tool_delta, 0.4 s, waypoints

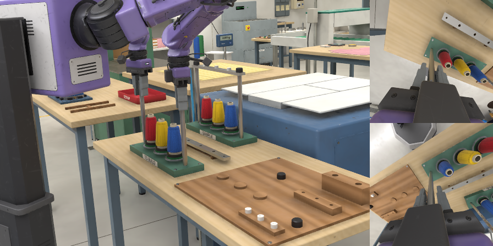R -29 321 1478, 0 100 0, -20 0 98, 28. L -180 322 1748, 0 100 0, 69 0 -73, 28. Base. Camera 534, -1 25 97, 100 6 0

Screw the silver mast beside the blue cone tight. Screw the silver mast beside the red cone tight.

R500500500500500379500 L500500500500500381500 B500500500
